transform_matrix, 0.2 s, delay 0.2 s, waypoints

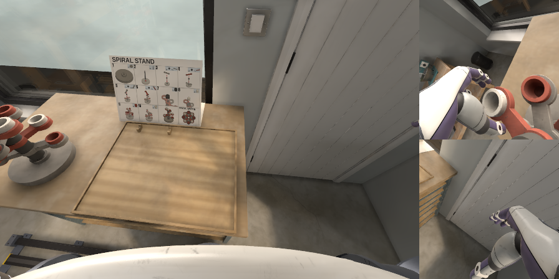R 304 -450 349, 0 0 -100, 100 0 0, 96, tips 15 -12 123, 21 106 124, 4 106 125, -13 107 122, -28 104 102. L 502 783 265, -15 10 -98, -59 -81 1, 82, tips 15 2 124, 24 -95 125, 6 -96 125, -10 -41 63, -21 -39 57. Base. Head 0 52. Camera 125 0 593, 62 0 -79, 0 -100 0
right matrix: 0.000 1.000 0.000 0.304 1.000 0.000 0.000 -0.450 0.000 0.000 -1.000 0.349; gripper: 0.096; thumb: 0.015 -0.012 0.123; index: 0.021 0.106 0.124; middle: 0.004 0.106 0.125; ring: -0.013 0.107 0.122; little: -0.028 0.104 0.102
left matrix: 0.794 -0.590 -0.149 0.502 -0.582 -0.808 0.095 0.783 -0.176 0.011 -0.984 0.265; gripper: 0.082; thumb: 0.015 0.002 0.124; index: 0.024 -0.095 0.125; middle: 0.006 -0.096 0.125; ring: -0.010 -0.041 0.063; little: -0.021 -0.039 0.057
base: 0.000 0.000 0.000
head: 0.000 0.908

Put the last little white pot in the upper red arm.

left matrix: 0.794 -0.589 -0.149 0.497 -0.580 -0.808 0.104 0.784 -0.181 0.004 -0.983 0.271; gripper: 0.084; thumb: 0.015 0.002 0.125; index: 0.024 -0.096 0.125; ring: -0.010 -0.041 0.066; little: -0.021 -0.039 0.060
base: 0.000 0.001 0.001
head: -0.003 0.907
